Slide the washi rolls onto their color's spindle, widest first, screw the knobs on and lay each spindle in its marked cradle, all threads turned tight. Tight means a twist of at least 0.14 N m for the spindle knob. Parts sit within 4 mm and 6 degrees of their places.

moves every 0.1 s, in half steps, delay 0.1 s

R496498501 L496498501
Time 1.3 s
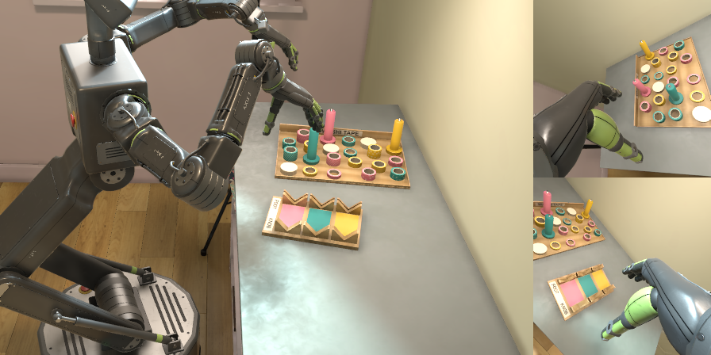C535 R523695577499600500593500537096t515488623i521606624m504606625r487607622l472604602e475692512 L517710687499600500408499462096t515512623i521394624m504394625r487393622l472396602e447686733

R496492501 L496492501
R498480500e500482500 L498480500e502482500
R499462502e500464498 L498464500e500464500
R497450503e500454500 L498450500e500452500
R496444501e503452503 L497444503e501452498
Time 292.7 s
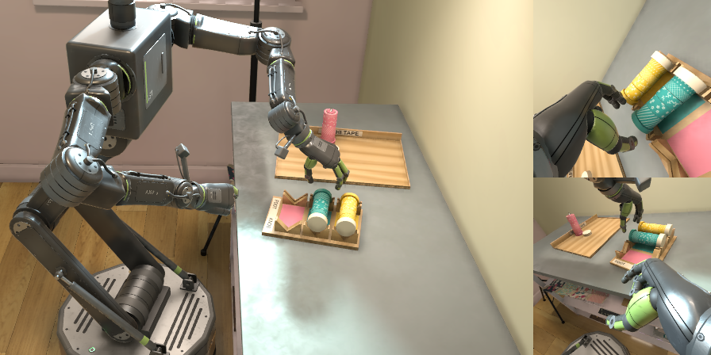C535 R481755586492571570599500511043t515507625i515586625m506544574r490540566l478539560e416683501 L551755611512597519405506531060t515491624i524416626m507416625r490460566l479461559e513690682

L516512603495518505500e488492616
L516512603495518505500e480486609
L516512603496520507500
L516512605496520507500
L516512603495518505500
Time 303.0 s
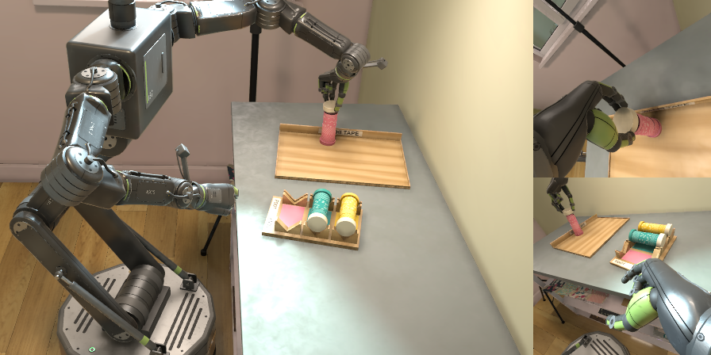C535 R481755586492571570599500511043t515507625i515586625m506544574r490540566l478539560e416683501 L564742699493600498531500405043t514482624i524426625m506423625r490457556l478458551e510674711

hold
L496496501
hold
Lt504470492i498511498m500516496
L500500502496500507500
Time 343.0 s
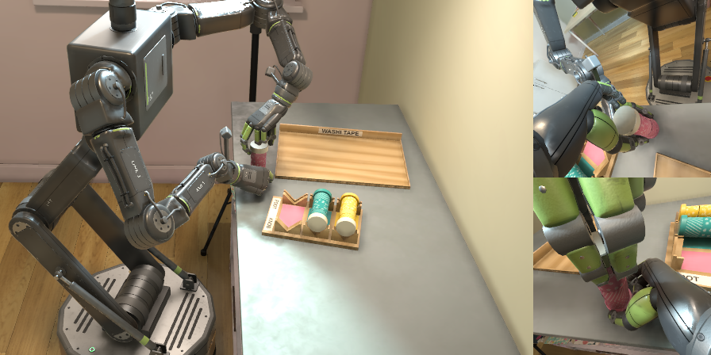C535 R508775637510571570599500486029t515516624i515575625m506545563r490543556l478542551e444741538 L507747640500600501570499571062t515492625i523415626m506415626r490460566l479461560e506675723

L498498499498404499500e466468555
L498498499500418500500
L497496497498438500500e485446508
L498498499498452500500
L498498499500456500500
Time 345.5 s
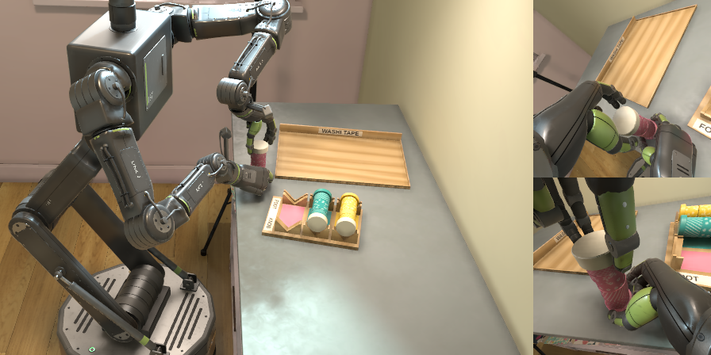C535 R508775637510571570599500486030t516515624i515575625m506545563r490543556l478542551e444741539 L507746640500600500437500422061t515492625i523415626m506415626r490460566l479461560e513669685

Lt500489500i500511500m500512500
Lt500488500
Lt500489500i500512500m500511500
L499498502t500502500i500502500m500501499
Lt500490498i500504499m500506497r500500499l500500499
Lt501477495i499509498m500511496r500500497l501500497
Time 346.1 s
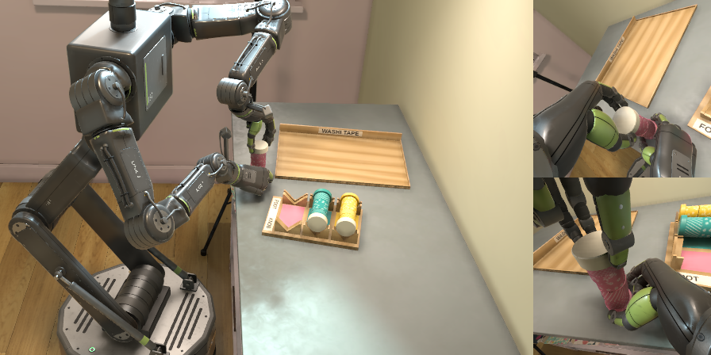C535 R508775637510571570599500486030t516515624i515575625m506545563r490543556l478542551e444741539 L507746640500600500437500422046t515486625i524425626m506424626r490460566l479461560e513669685

Lt502468492i499514497m500515496
Lr500500497l501499497
L498496500500514500500t502469492i498516497m500517495r500500497l501500497
L498498500500538500500l500500498e499484513
L498498500500564498500r500500497l500500498
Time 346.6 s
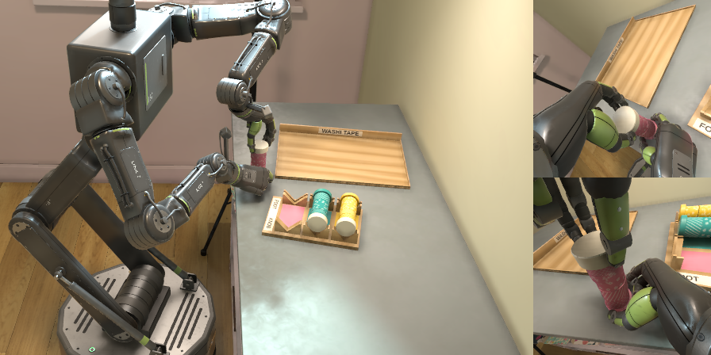C535 R508775637510571570599500486030t516515624i515575625m506545563r490543556l478542551e444741539 L507746640500600500434500425043t516483624i524425625m506425625r490460562l479461556e513669685

L496498501500586498500e494470543
L496498501500598500500r500499497l500499498
L498498500500600500500e486472579
L498498500500600500500
L496498501500600500500r499499499l500499499
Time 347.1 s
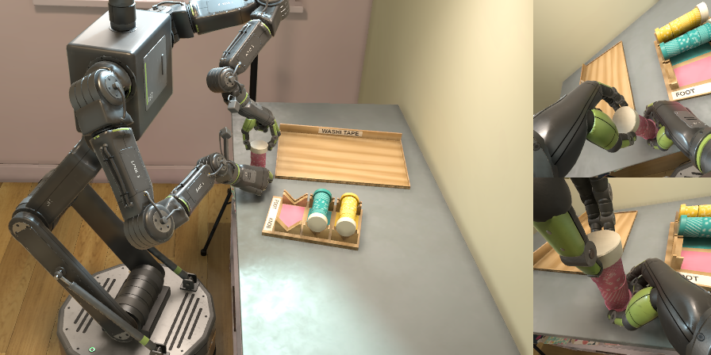C535 R508775637510571570599500486030t516515624i515575625m506545563r490543556l478542551e444741539 L507746639500600500400500494043t516483624i524426626m506425625r490459558l479460553e511662698

L496498501500602500500e463500613
L496498501500602500500
L498498500500600500500r500499499l500499499
L498500499500596500500e469448524
L498498499500582500500
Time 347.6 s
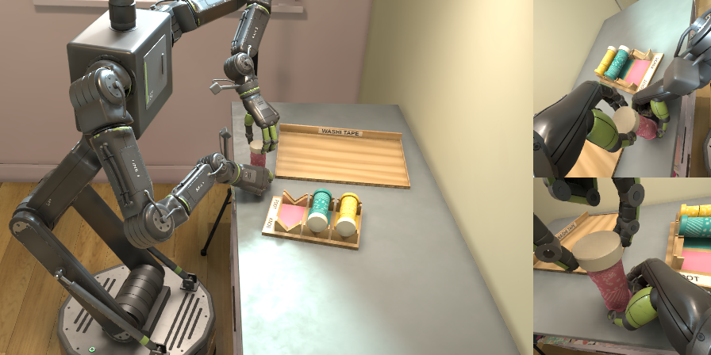C535 R508775638510571570599500486030t516515624i515575625m506545563r490543556l478542551e444741539 L506747640500600501437500577043t516483624i524426626m506425625r490458557l478459552e502658723

L500498500500554500500e489446472
L500498498500532500500e496478484
L498498500500524502500e499494494
L498498500500524500500e501500498
L498498500500524500500e502504500
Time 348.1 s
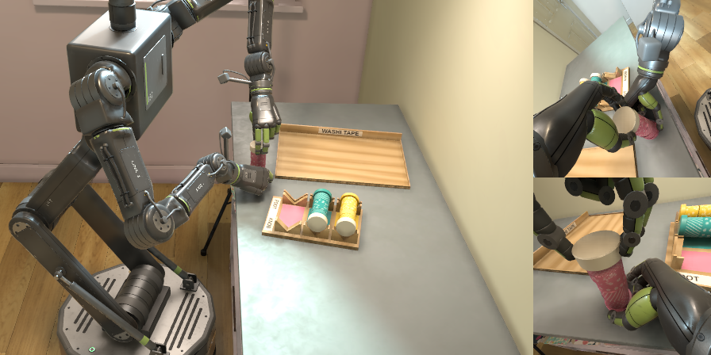C535 R508775638510571570599500486030t516515624i515575625m506545563r490543556l478542551e444741539 L506747640500600500483500599043t516483624i524426626m506425625r490458556l478458551e499648720

L500498498500524500500
L498498499500524498500
L496498499500524498500
L498498500500538500500e507592548
L498498500502558500500e512612540
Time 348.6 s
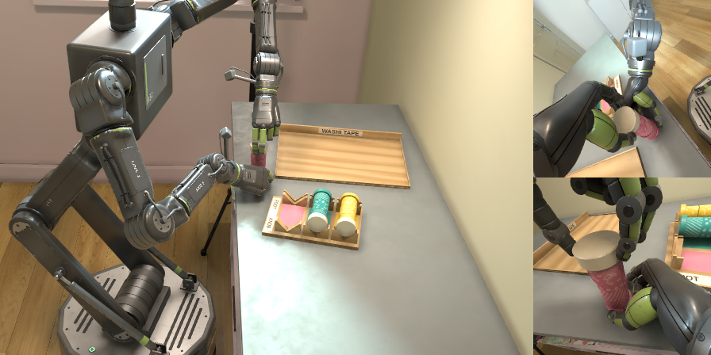C535 R508775637510571570599500486030t516515624i515575625m506545563r490543556l478542551e444741539 L506747639501600500506500600043t516484624i524426626m506425625r490458556l478458551e500660727

L499498502500570500500e514608517
L499498502500580500500
L498498500500594498500
R498498499 L498498499501602498500
L500498498501604498500e538512417
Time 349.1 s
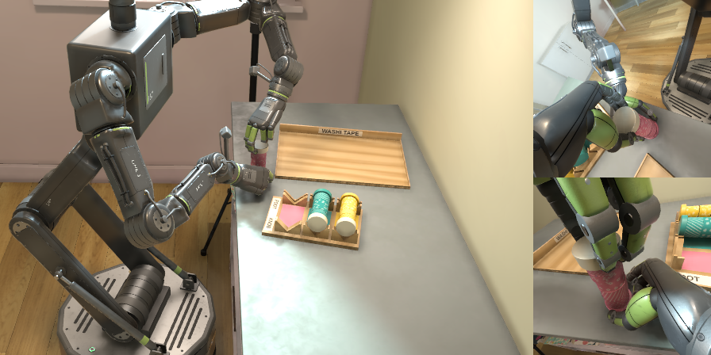C535 R508775638510571570599500486030t516515624i515575625m506545563r490543556l478542551e444741539 L506747640500600500565500576043t516484624i524426626m506425625r490458556l478458551e505677725

L500498500502602500500
L498498500501602498500e528500409
L498500500501602498500
L498500500501602498500e515486416
L500500500501588498500e509476426
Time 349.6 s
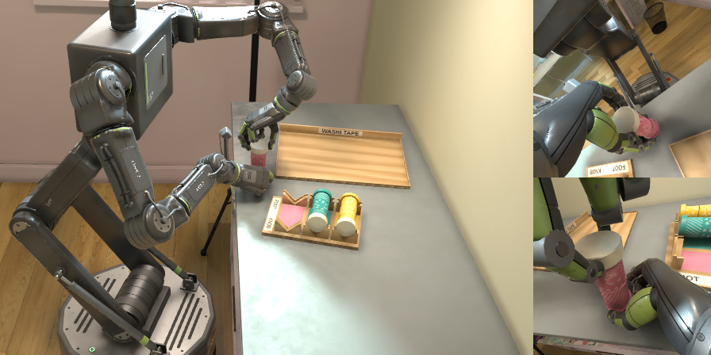C535 R508775637510571570599500486030t516515624i515575625m506545563r490543556l478542551e444741539 L506747640499600499598500481043t516484624i524426626m506425625r490458556l478458551e513679699

L502500501501570498500t501473493i499513497m499514496r500499500
L500498502501542498500t500489498i500505499m500506499
L499498502501516498500t500501500i500499500m500499500r500501500
Lt500503500i500497500m500497500r500501500
L500500500t500504500i499495500m500495500
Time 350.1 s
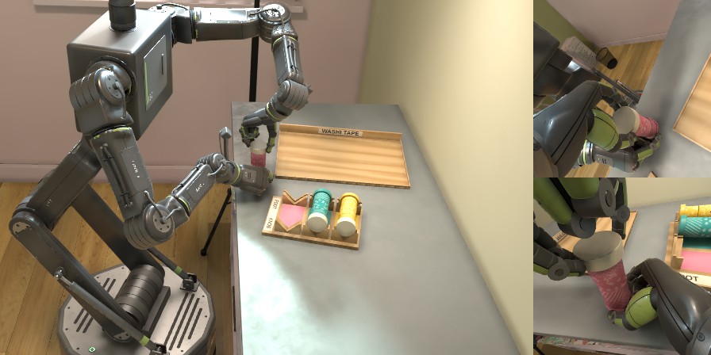C535 R508775637510571570599500486030t516515624i515575625m506545563r490543556l478542551e444741539 L506747640499600500581501441045t516485624i524425625m506424626r490457556l478458551e514677691

Lt499508500i500489500m500490500r500500503l501502502
L498498500t499506500i500492500m500492500r500501504l500501503
Lt499503500m500496500r500503505l501502506
Lr500501506l500500504
Lt500499500l500500502
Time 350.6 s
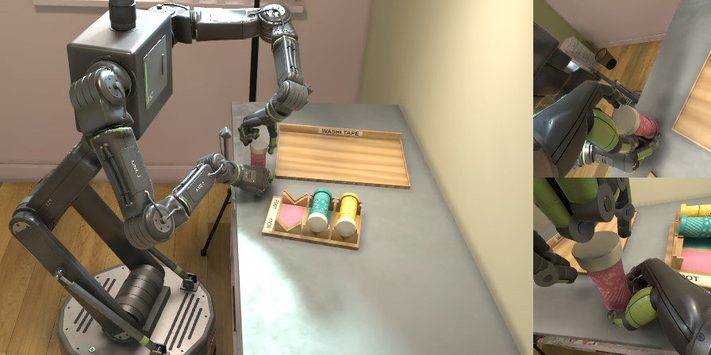C535 R508775637510571570599500486030t516515624i515575625m506545563r490543556l478542551e444741539 L506747640500600500581500441063t515492624i524415626m506415626r490460561l479460556e514677691

L498498500500498498500r500499503l500500502
L498498500500478498500r500500502
L499498502500454500500
L499498502498426500500l500500501e495506550
L496498501498408500500
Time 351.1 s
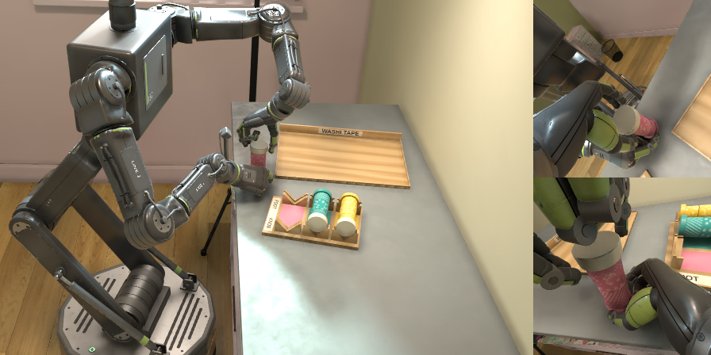C535 R508775637510571570599500486030t516515624i515575625m506545563r490543556l478542551e444741539 L506747640501600500590500456062t515492624i524415626m506415626r490460566l478460558e514677694

L496498501498398500500e484498580
L498498500498396500500l501501501
L498498500498394500500e472494589
L498496500498394500500
L498498500498396500500e461480581
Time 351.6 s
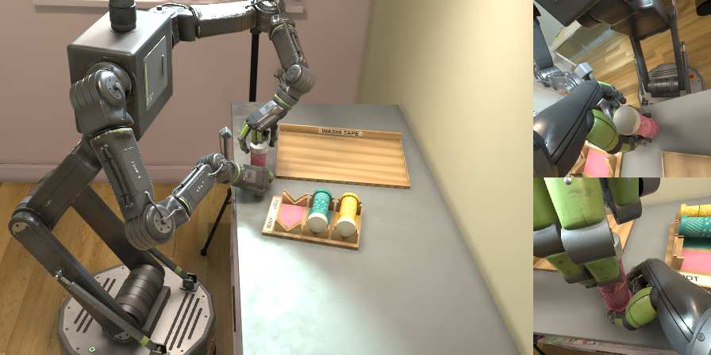C535 R508775637510571570599500486030t515515624i515575625m506545563r490543556l478542551e444741539 L506747640501600501589499546062t515492624i524415626m506415626r490460566l479461559e509677716

L498500499498398500500
L498496499498414500500
L497496497498432500500e480458521
L497498497500444500500e489440498
L498498499500448500500
